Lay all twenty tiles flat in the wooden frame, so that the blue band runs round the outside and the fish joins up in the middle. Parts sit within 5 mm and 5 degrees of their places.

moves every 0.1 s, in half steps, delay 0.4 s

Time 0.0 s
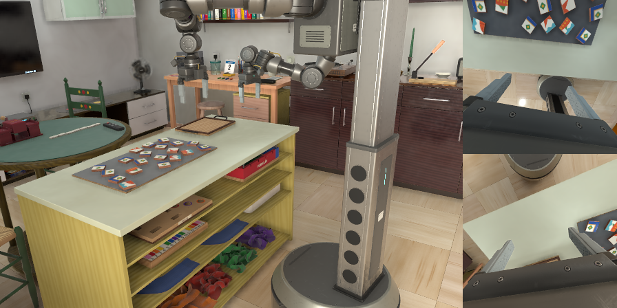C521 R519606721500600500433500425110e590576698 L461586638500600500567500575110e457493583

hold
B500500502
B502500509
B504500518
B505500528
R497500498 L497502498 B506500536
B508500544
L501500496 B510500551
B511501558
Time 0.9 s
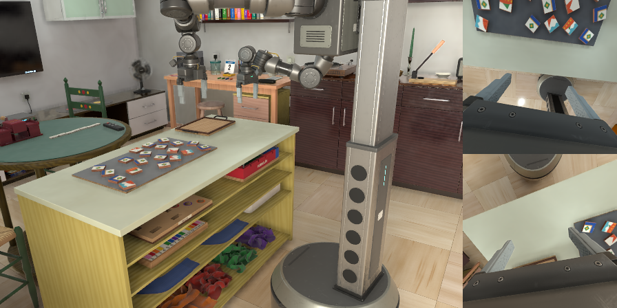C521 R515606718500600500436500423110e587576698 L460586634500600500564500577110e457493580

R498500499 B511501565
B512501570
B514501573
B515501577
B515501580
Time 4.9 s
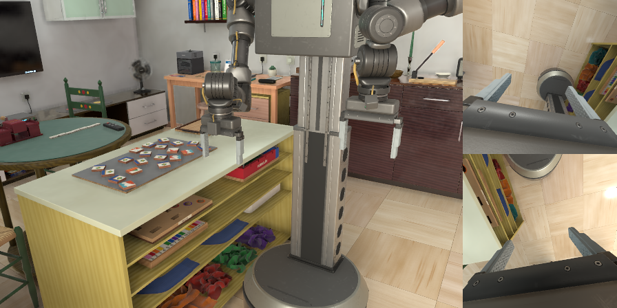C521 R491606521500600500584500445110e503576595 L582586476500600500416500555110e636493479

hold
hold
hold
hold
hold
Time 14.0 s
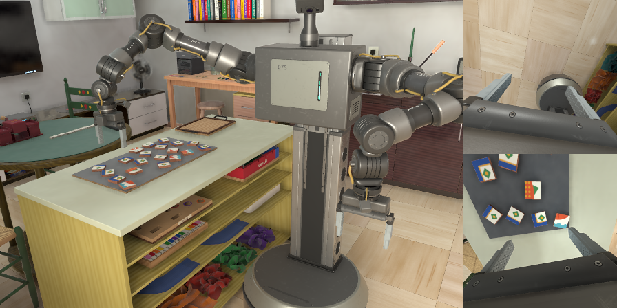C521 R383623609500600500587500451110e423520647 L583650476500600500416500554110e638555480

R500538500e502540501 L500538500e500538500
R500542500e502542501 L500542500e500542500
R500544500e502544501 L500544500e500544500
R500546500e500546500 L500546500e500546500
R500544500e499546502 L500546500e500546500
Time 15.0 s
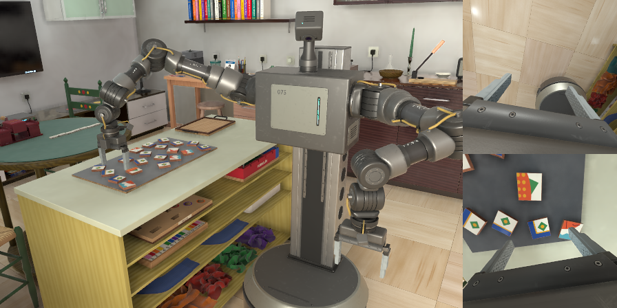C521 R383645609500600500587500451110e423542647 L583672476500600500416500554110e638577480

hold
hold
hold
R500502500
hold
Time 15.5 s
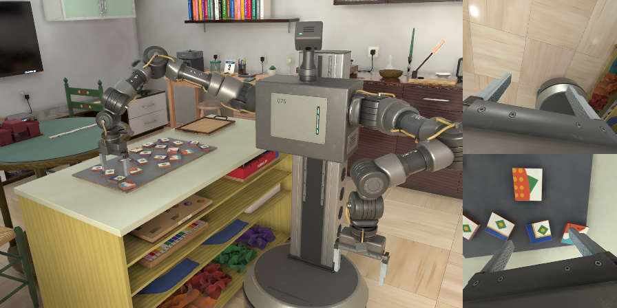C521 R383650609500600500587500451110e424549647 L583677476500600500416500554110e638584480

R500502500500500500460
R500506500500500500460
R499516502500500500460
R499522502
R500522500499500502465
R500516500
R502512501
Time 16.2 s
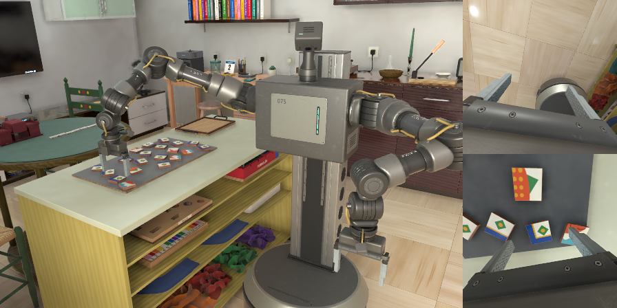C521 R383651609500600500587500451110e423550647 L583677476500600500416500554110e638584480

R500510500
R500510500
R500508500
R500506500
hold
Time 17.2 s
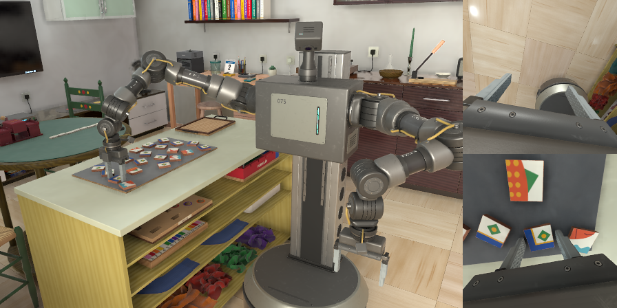C521 R382657609500600500587500451061e422553647 L583677476500600500416500554110e638585480

R500500500500500500490
R500500500500500500490
R500500500500500500490
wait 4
R503488505
R507476513
R518470535500498500500
R529472556500494500500
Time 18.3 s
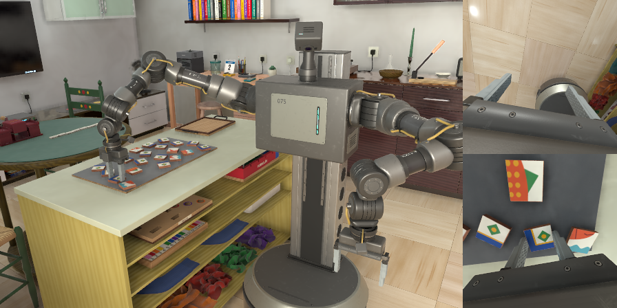C521 R382657609500600500587500451049e422554647 L583677476500600500416500554110e638585480

R541478581500492500500
R547482596501490498500
R552486602501486498500e534494609
R553488603503482500500e542492602
R553492603503478500500e549484593
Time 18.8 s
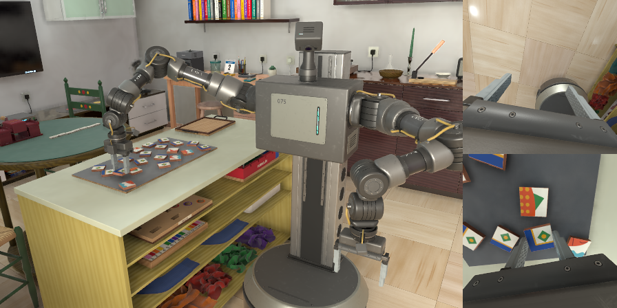C521 R387651618499600499589500454049e424550656 L583677476500600500416500554110e638585480

R554494606501476498500e557474583
R554494606501472498500e564460571
R554494606501468498500
R554494606502464501500
R554494606500462500500
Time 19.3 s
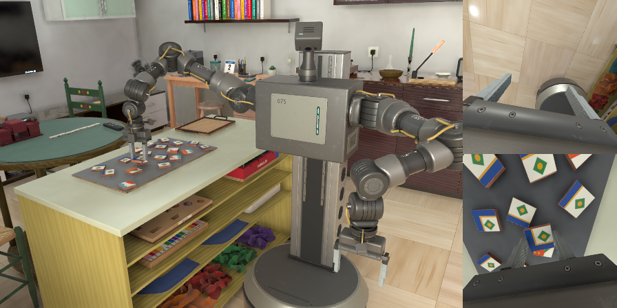C521 R400648644499600500595500468049e434548683 L583677476500600500416500554110e638585480

R553496603501462498500
R552498605501462498500
R552498605500460500500
R552498605500460500500
R553498603502460501500
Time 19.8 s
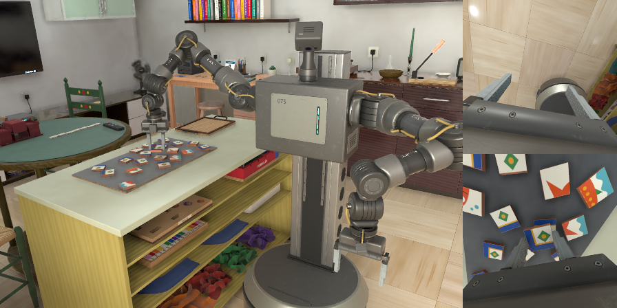C521 R414647671500600499600500498049e451538699 L583677476500600500416500554110e638585480

R553498603502460501500
R552498602501460498500
R552500605501460498500
R552500605500460500500
R552500605502462501500
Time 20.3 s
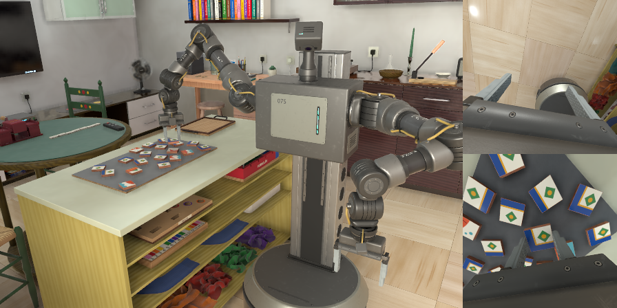C521 R427647699499600499594501534049e469532709 L583677476500600500416500554110e638585480

R553502603502464501500
R552504605503466500500
R552504602501470498500e515504510
R552504602500474500500e505506507
R550506601500478500500
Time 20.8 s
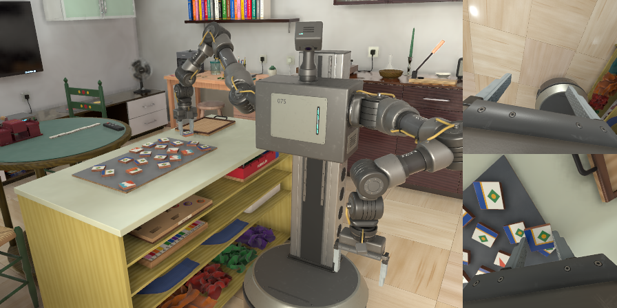C521 R441647726500600500577501564049e483530715 L583677476500600500416500554110e638585480

R547508596502480501500
R542510582502484501500
R533512564500488500500
R522514543501492498500
R511516524
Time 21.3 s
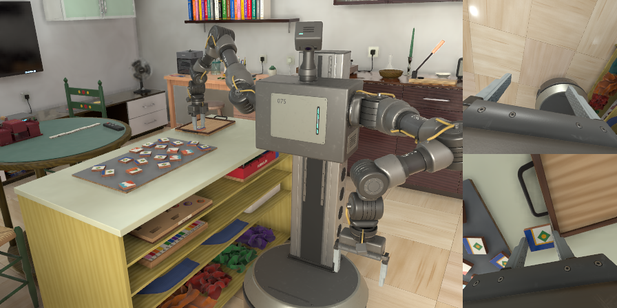C521 R454649753500600499559501581049e487533718 L583677476500600500416500554110e638585480

R505510509
hold
hold
hold
R500500500
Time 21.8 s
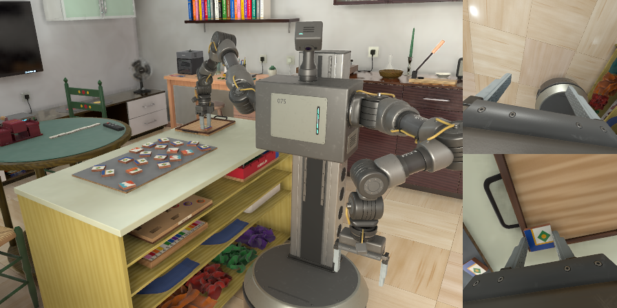C521 R461652765500600500552500585049e490539723 L582677476500600500416500554110e638584480

hold
R502500501
R503500502
R502502501
R500506500
R500512500
R501514498
R501512496
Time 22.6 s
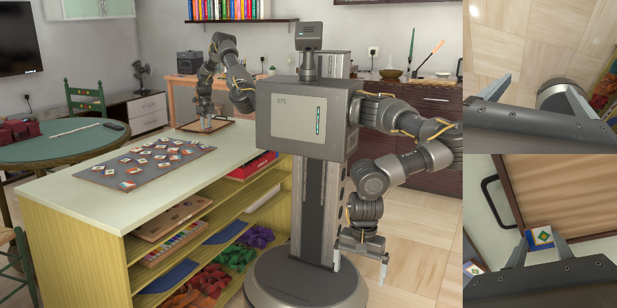C521 R461652766500600500552500585049e490540723 L583677476500600500416500554110e638584480

R501508496
R501504496
hold
hold
hold
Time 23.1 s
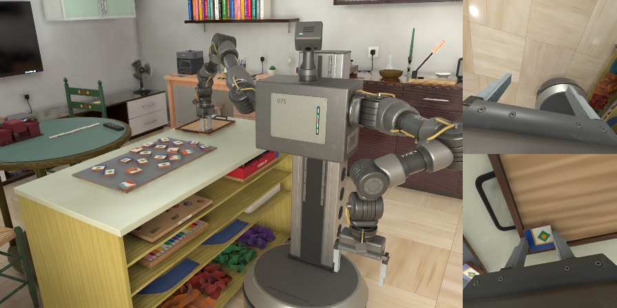C521 R461655766500600500552500585049e490541724 L582677476500600500416500554110e638585480

hold
R500500500500500500512
hold
hold
hold
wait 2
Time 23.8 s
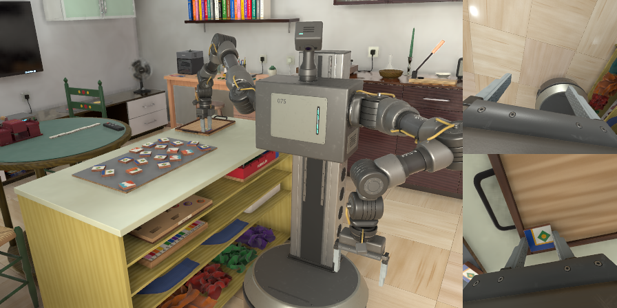C521 R462656765500600500552500585049e489541724 L583677476500600500416500554110e638585480

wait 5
R497490495
R492478488
R478474473
R464476456500498500500
R444480438
R435484428500496500500
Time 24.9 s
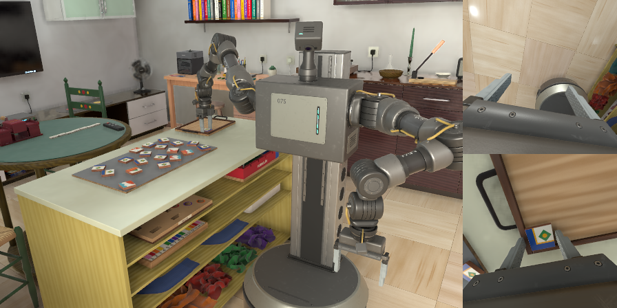C521 R461655765500600500552500585061e489541724 L583677476500600500416500554110e638585480

R431488420500494500500
R431490417500492500500
R427492414500492500500
R428494417499492502500
R428494417497490500500
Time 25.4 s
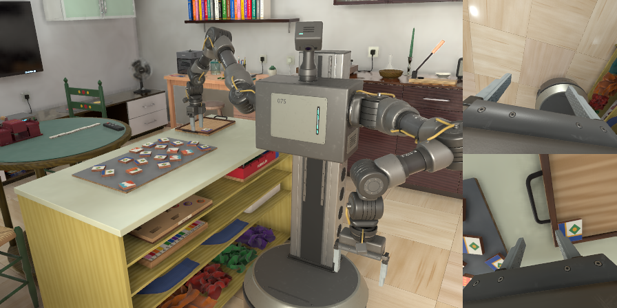C521 R449649750500600501550500586061e484534718 L582677476500600500416500554110e638584480

R428494417498486499500
R428496417500486500500
R427498414500484500500
R429498416499484502500
R428498417499484502500
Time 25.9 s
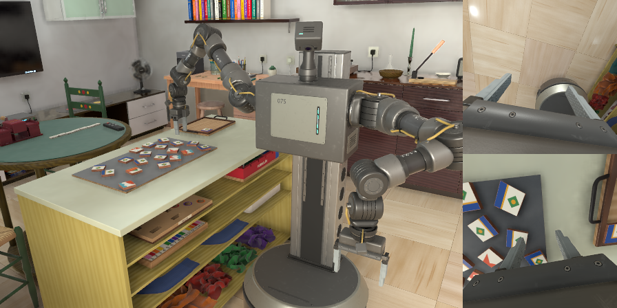C521 R430647728500600500543500590061e473530710 L583677476500600500416500554110e638584480

R428498417499482502500
R428500417500482500500
R426500416500482500500
R428500417500482500500
R428500417499482502500
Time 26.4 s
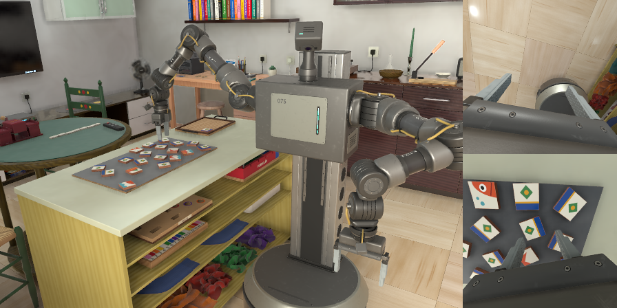C521 R411647706500600500529500596061e459531701 L583677476500600500416500554110e638584480

R428502417499482502500
R428502417500484500500
R429502416500484500500
R429502416499486502500
R428504417499488502500
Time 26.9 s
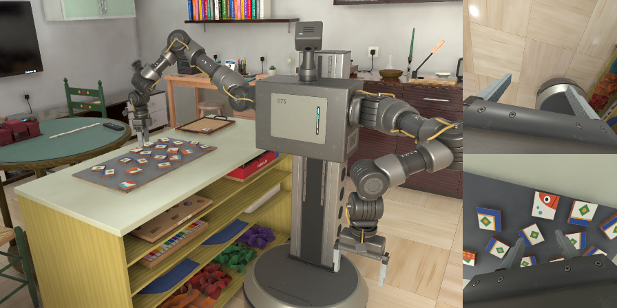C521 R392647685500600500513500599061e445536690 L583677476500600500416500554110e638584480

R426504416500488500500
R428506417500490500500
R431508420499490502500
R436510426499492502500
R446512437499494502500
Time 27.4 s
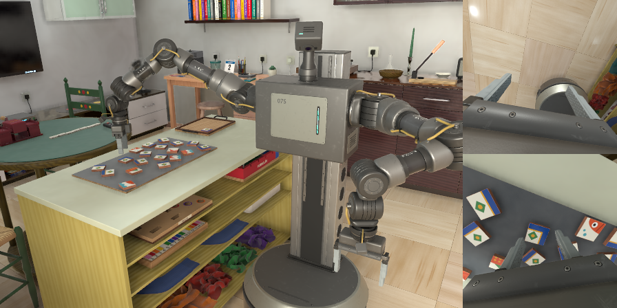C521 R374647663500600500501500600061e432544674 L583677476500600500416500554110e638584480

R458514449499496502500
R474518469
R484518482500498500500
hold
R497502498
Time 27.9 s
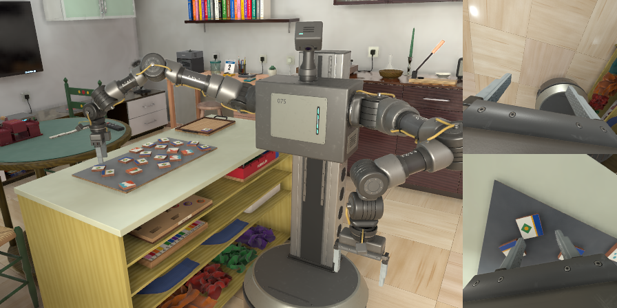C521 R357650644500600500493500600061e422555652 L582677476500600500416500554110e638584480

hold
hold
hold
R502508501
R502514501
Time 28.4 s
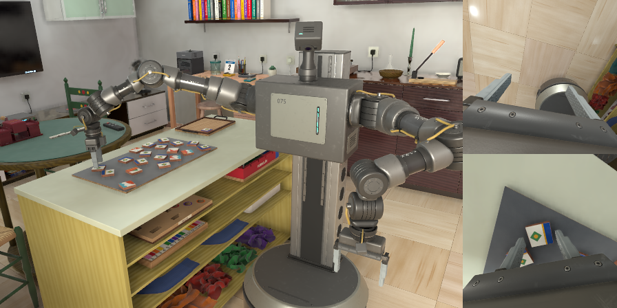C521 R354653640501600500492500600061e420560646 L582677476500600500416500554110e638584480

R500516500
R498514499
R500510500
R500506500
R500502500499500502500
hold
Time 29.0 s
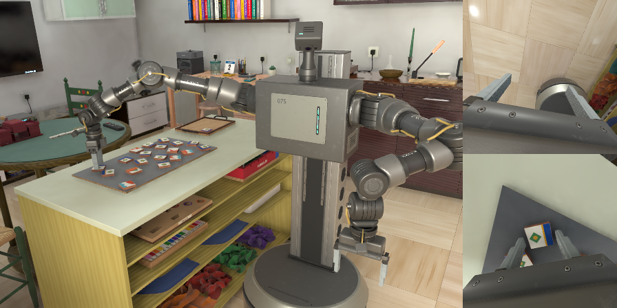C521 R354655640500600500492500600061e419562647 L583677476500600500416500554110e638585480

hold
R502500501500500500460
R502500501500500500460
R500500500500500500460
R500500500500500500460
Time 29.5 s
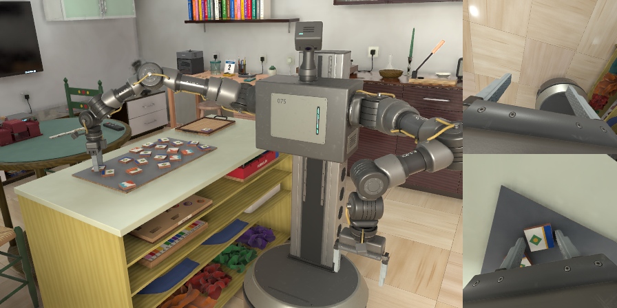C521 R354657640500600500492500600061e419562647 L583677476500600500416500554110e638584480

R500500500500500500490
R500500500500500500490
R500500500500500500490
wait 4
R502488504
R508476509
R523470526500506500500
R538472545500516500500
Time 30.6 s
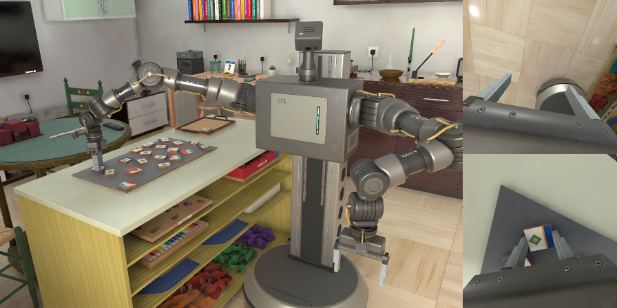C521 R354657640500600500492500600049e419562647 L583677476500600500416500554110e638585480

R554476563500526500500
R564482576501534498500
R569486583501538498500
R573488586501538498500
R574490587501538498500e549472593
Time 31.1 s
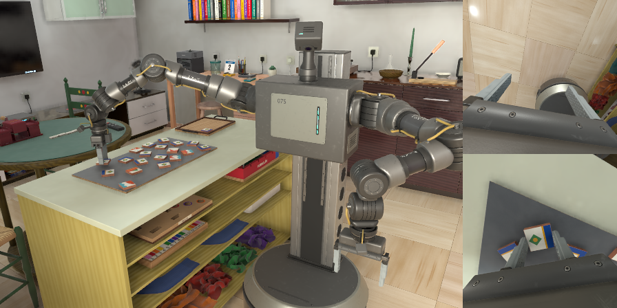C521 R360651647499600500500500600049e422556654 L583677476500600500416500554110e638585480

R574492587501538498500e552472582
R573494586501538498500e556474575
R573494586500540500500e558474569
R573494586500540500500
R571494587501538498500
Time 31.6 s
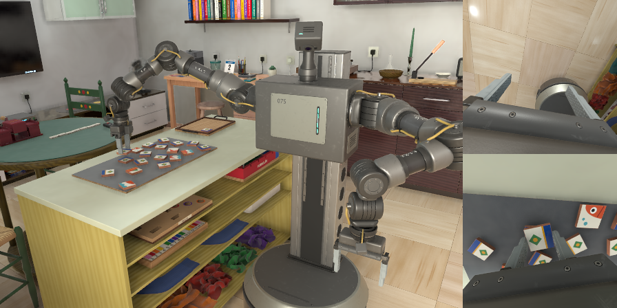C521 R378648669500600500532500595049e432547679 L582677476500600500416500554110e638585480

R573496586501538498500
R571496584500538500500
R571496584500538500500
R570496586500538500500
R571498584501538498500
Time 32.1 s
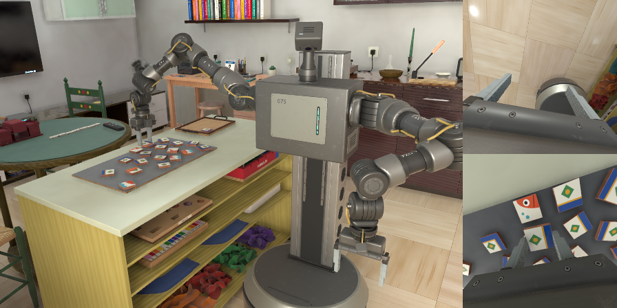C521 R397647691500600500563500578049e447540697 L583677476500600500416500554110e638585480

R573498586501538498500
R571498584500538500500
R570498586500538500500
R571500587501538498500
R571500584501538498500
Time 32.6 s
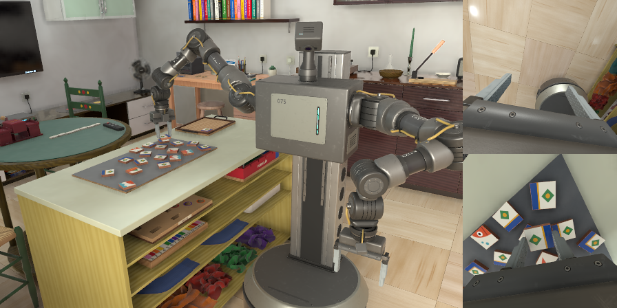C521 R415647713500600500586500551049e464536709 L583677476500600500416500554110e638585480

R569500583500538500500
R571500584500538500500
R573502586500538500500
R573504586501538498500
R571504584501536498500
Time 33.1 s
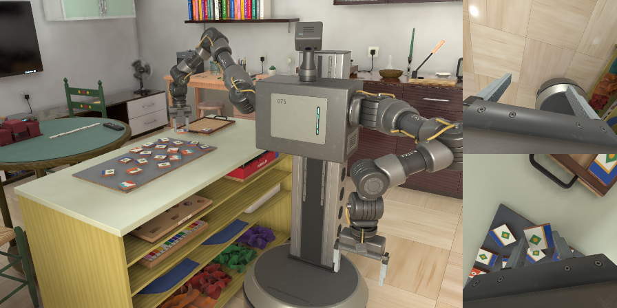C521 R434647736500600500598500519049e480536718 L582677476500600500416500554110e638585480

R571504584500538500500e525506510
R568506582502538501500e512506507
R564506576503538500500e511510509
R553510562500538500500e513520513
R543512552500536500500e512522514
